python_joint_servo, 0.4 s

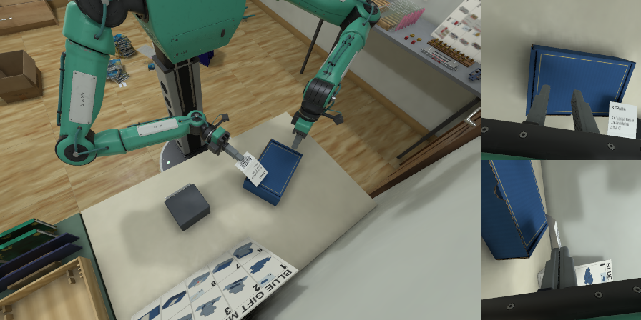R joints 19 39 -78 121 -55 -62 -1, 462 -72 949, 95 27 -17, 17 4 99, 0. L joints 75 41 -94 110 70 -71 93, 541 131 978, 12 -14 -98, 35 -92 18, 30. Torso joints 772. Base. Camera 749 -364 1613, -36 37 -86, 61 79 9
right.servo_j([0.324, 0.683, -1.363, 2.114, -0.962, -1.078, -0.014])
right.gripper.move(0.000)
left.servo_j([1.307, 0.718, -1.646, 1.922, 1.218, -1.233, 1.628])
left.gripper.move(0.030)
torso.move(0.772)
base.move(0.000, 0.000, 0.000)

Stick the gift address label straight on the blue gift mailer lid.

right.servo_j([0.413, 0.507, -1.380, 1.950, -0.894, -0.989, -0.063])
left.servo_j([1.313, 0.718, -1.653, 1.923, 1.219, -1.228, 1.630])
